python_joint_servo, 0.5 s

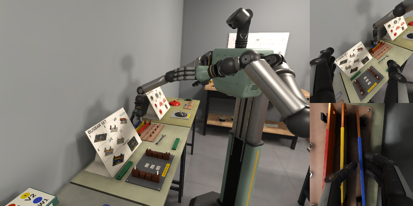R joints 48 54 -66 40 -54 9 102, 553 -561 879, 24 18 -95, 84 -54 11, 18, tips 0 -19 145, 23 17 147, 0 17 146, -23 17 146. L joints 42 52 -14 144 -65 0 162, 433 46 1381, 37 -85 -37, -88 -21 -42, 126, tips 0 76 145, 23 -74 147, 0 -74 147, -23 -74 147. Torso joints 934. Base. Camera 906 837 1548, -34 -89 -31, -93 36 1
right.servo_j([0.833, 0.938, -1.160, 0.696, -0.947, 0.157, 1.776])
right.gripper.move(0.018)
right.move_thumb(0.000, -0.019, 0.145)
right.move_index(0.023, 0.017, 0.147)
right.move_middle(0.000, 0.017, 0.146)
right.move_ring(-0.023, 0.017, 0.146)
left.servo_j([0.732, 0.907, -0.239, 2.521, -1.130, -0.004, 2.833])
left.gripper.move(0.126)
left.move_thumb(0.000, 0.076, 0.145)
left.move_index(0.023, -0.074, 0.147)
left.move_middle(0.000, -0.074, 0.147)
left.move_ring(-0.023, -0.074, 0.147)
torso.move(0.934)
base.move(0.000, 0.000, 0.000)

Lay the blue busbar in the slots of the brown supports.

right.servo_j([0.833, 0.939, -1.159, 0.699, -0.946, 0.156, 1.778])
right.gripper.move(0.007)
right.move_thumb(0.000, -0.013, 0.145)
right.move_index(0.023, 0.010, 0.147)
right.move_middle(0.000, 0.010, 0.147)
right.move_ring(-0.023, 0.010, 0.147)
